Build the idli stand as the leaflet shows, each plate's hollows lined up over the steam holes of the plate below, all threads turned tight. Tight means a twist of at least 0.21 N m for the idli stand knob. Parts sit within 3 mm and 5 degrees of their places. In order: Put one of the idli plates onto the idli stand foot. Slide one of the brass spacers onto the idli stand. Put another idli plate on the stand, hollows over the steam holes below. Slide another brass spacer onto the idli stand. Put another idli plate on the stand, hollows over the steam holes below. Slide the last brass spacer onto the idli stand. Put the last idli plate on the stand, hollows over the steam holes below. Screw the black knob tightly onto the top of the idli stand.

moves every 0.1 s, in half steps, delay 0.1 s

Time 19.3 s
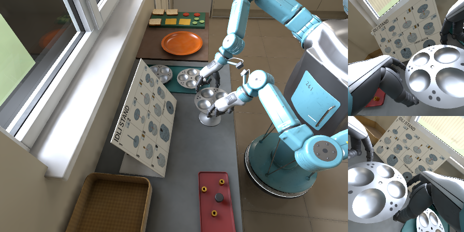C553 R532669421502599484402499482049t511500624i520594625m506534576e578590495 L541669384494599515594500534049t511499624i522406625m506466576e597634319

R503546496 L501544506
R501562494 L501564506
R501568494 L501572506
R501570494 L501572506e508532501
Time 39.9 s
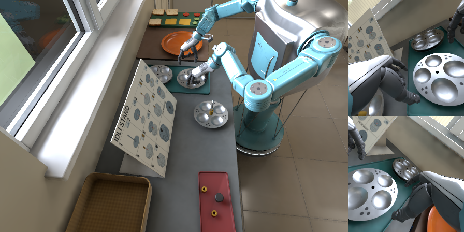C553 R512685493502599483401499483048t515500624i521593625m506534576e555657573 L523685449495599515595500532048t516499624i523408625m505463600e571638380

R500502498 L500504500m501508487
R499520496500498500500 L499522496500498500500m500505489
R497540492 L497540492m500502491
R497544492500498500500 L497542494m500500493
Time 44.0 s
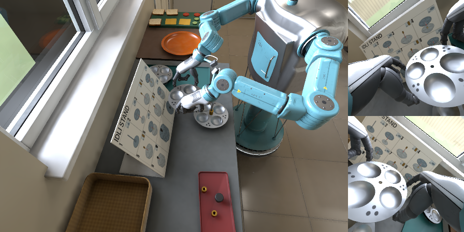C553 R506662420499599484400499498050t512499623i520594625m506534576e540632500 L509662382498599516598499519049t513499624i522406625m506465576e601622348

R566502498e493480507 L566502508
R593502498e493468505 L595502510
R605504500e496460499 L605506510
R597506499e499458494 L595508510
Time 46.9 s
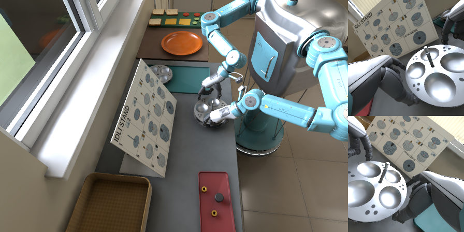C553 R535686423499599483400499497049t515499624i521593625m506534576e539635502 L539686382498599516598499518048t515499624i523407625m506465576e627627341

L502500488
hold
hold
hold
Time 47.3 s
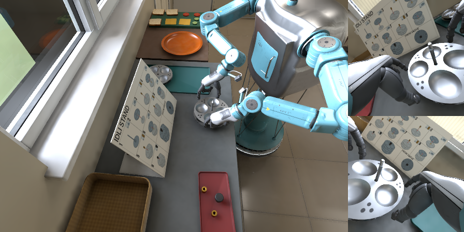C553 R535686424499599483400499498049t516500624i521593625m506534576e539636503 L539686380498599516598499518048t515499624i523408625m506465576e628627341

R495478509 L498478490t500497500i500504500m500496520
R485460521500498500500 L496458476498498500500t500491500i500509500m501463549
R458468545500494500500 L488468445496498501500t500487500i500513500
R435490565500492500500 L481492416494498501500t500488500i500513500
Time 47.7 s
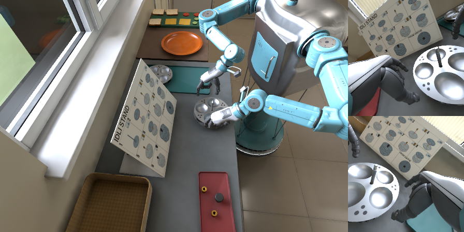C553 R531680429499599483400499496049t516500624i521593625m506534576e536633509 L538681374497599515598500519049t515492624i523416625m505441620e629625341

R422500575500492498500e474488597 L477502400492498501500t500489500i500512500
R423502577500490500500e481486598 L476504398492496501500t500490500i500505500
R423500577500490500500e488490595 L478504398490496502500i500505500
R422502575500490500500e496494592 L478504398490496502500t500494499i500504499m500504499
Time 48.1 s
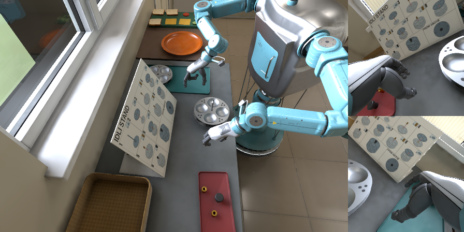C553 R512680447501599483401499488049t516500624i521593625m506534576e532631530 L533682350496600508598502521036t515479624i523427625m506429625e630625341

R422502575500490500500e501492587 L476502398492498501500t500499500i500501500m500500501
R423502577500490500500e506492580 L476502398492498501500t500495500i500502500m500502500
R421502577500490500500e509494573 L476504398490496502500t501488498i500505500m500505499
R421500577500492500500e512494565 L477504400490496502500t500501500i501500500m500499500
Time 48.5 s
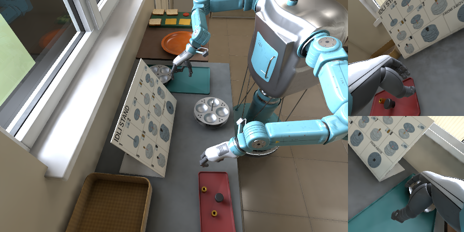C553 R498681461502599483402499481049t516500624i521593625m506534576e533629547 L528682330496600504597503523028t516474624i523430625m506432625e625626341

R423500577500492500500e513494557 L480504410492498501500
R422500575500490500500e514492549 L485502425492498501500t499507501
R422502575500490500500e512494541 L491502457i500499500m500498500
R423502577500490500500e511496533 L498502484
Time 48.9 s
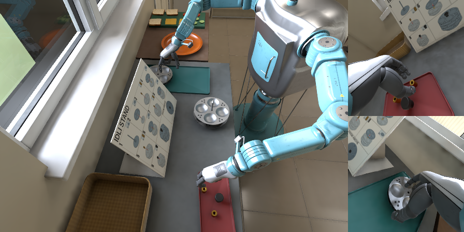C553 R481681478504599484403499474049t516500624i521593625m506534576e536628558 L525683315495600499597505524033t515477624i524429625m507429625e618627342

R423502577500490502500e510500525
R424500574500490502500e506498515
R431502567500492500500
R442502555500494500500 L500500500
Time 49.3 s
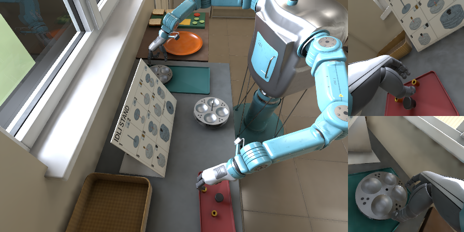C553 R465681493505599484405499468049t516500624i521593625m506534576e537628561 L525683315495600499597505524034t515478624i524429625m507429625e618627342

R466502531
R490500512500498502500
hold
hold
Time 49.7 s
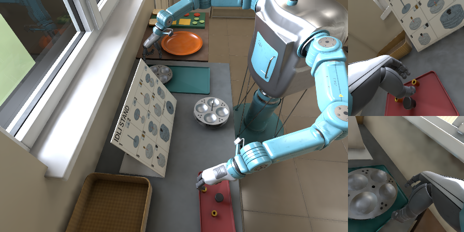C553 R461681498505599483406499466049t516500624i521593625m506534576e537628561 L525683315495600499597505524034t515478624i524429625m507429625e618627342

hold
hold
L489518496
L481534493
L481540493
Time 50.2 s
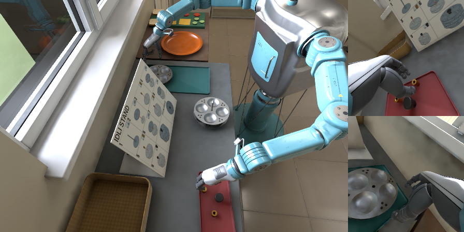C553 R461681498504599484406499466049t516500624i521593625m506534576e537628561 L523685314495600499597505524034t515478624i524429625m507429625e615629343

L487534496
L492530499
L498528498
L500518498
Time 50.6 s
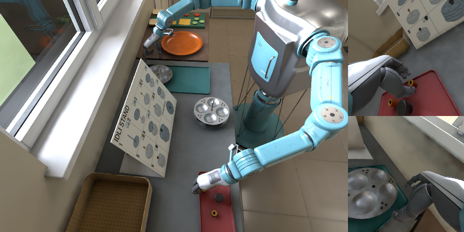C553 R461682497504599484406499466049t516500624i521593625m506534576e537628561 L521693313495600499597505524034t515478624i524429625m507429625e612632345

hold
hold
hold
Lt500495500i500504500m500505500
hold
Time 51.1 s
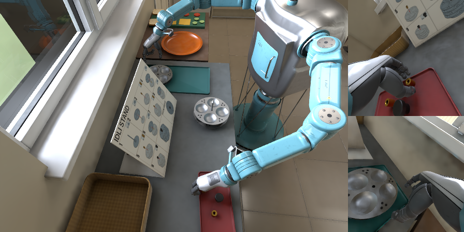C553 R461682497504599484406499466049t516500624i521593625m506534576e537628561 L521694313495600499597505524032t515477624i524430625m507430625e612632345

Lt500495500i500504500m500505500
Lt500496500i500504500m500505500
Lt500496500i500504500m500505500
Lt500496500i500504500m500505500
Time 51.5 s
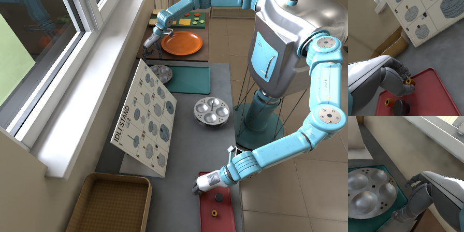C553 R461682497504599484406499466049t516500624i521593625m506534576e537628561 L521694313495600499597505524020t515471624i524435625m507436625e612632345

Lt500496500i500504500m500505500
Lt500496500i500504500m500505500
Lt500498500i500504500m500505500
Lt500501500i500504500m500500499
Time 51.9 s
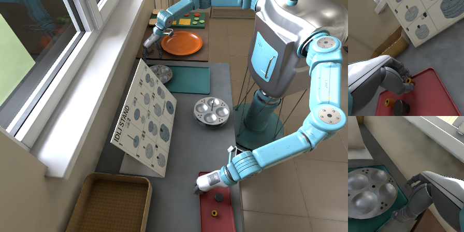C553 R461682497504599484406499466049t516500624i521593625m506534576e537628561 L521694313495600499597505524013t515468625i524440625m507441626e612632345

Li500504500m500499499
Lt500494499i499501500m500503499
Lt501486496i499503498m499507498
hold
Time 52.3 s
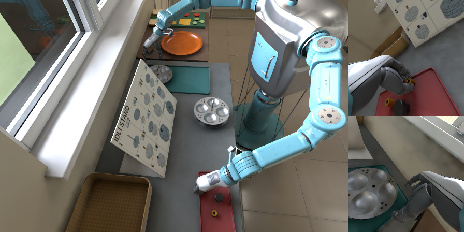C553 R461682497504599484406499466049t516500624i521593625m506534576e537628561 L521694313495600499597505524012t515468625i524441626m507441625e612632345

L501488504t501487496i499505498m499507497
L501468508t501487496i499506498m500507497
L504456528500506500500
L507458562500516500500e537474488
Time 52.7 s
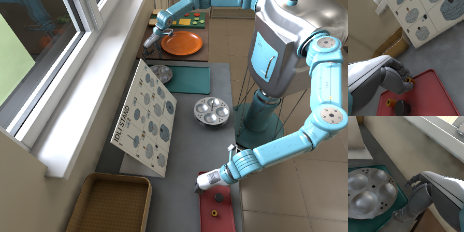C553 R461681497504599484406499466049t516500624i521593625m506534576e537628561 L521688316495600499597505522009t516466624i524441625m506442625e614630344

L513464585500522500500e541474488
L515466597502524500500i498507498m500507497
L515468601502524500500t501485495m500508496
L517468601500524500500t501483494i498508497m499509496
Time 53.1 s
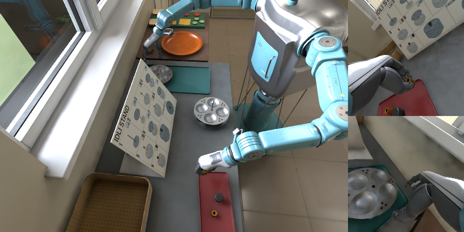C553 R461681498504599484406499466049t516500624i521593625m506534576e537628561 L524682333495600499600505508009t516466624i524441625m506442625e622626342

L515466601500526500500t501482494i498509497m499510496
L516466603502526500500
L515468601502524500500
L515468601502524500500
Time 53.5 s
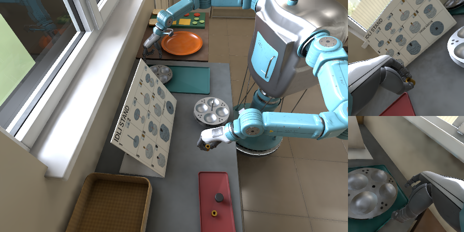C553 R461682497505599484406499466049t516500624i521593625m506534576e537628561 L527675355494600500599506490009t516466624i524441625m506443625e625624341

L515468601502526500500
L515466601502526500500e484490502
L515466601500524500500e478488503
L515468601500524498500e470490505
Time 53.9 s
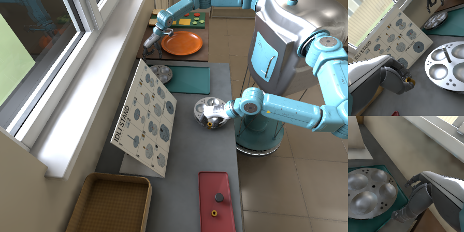C553 R461681497504599484406499466049t516500624i521593625m506534576e537628561 L531667379494600501595506470009t516466624i524441625m506443625e623622341

L515470595502524498500e470492505
L513474583502520500500
L509480559500514500500t500488496i499506498m500507496
L504492528500508500500
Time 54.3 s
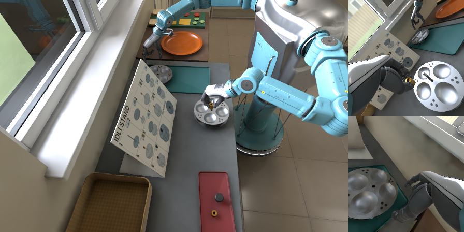C553 R461681498504599484406499466049t516500624i521593625m506534576e537628561 L534662395495600502590505457009t516466624i524441625m506443625e616621343

L501498506t499488496
Lm500507497
hold
L503500506
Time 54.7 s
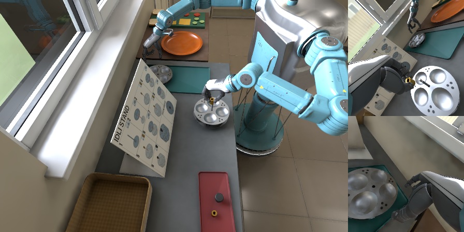C553 R461682497504599484406499466049t516500624i521593625m506534576e537628561 L534661397495600502589505455009t515466624i524441625m506443625e616621343

L509502517
L512504524
L511506521
L506510513
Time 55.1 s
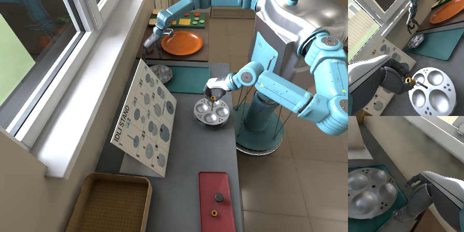C553 R461682497504599484406499466049t516500624i521593625m506534576e537628561 L536662401495600502589505455009t515466624i524441625m506443625e615621343

L503512506
L500510502
L500506500
hold
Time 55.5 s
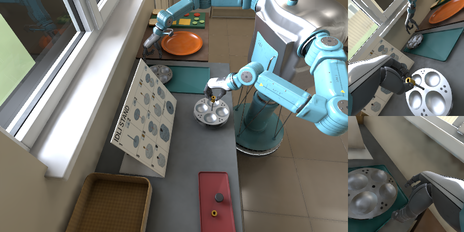C553 R461682497504599484406499466049t516500624i521593625m506534576e537628561 L536664402495600502589505455009t515466624i524441625m506443625e615622343

hold
hold
L500524500
L500550500
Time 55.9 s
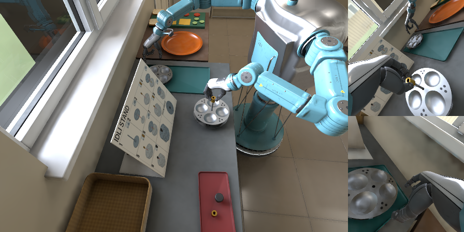C553 R461681498504599484406499466049t516500624i521593625m506534576e537628561 L536666402495600502589505455009t515466624i524441625m506443625e615623343

L500562500
L500558500
L500546500
L500532500
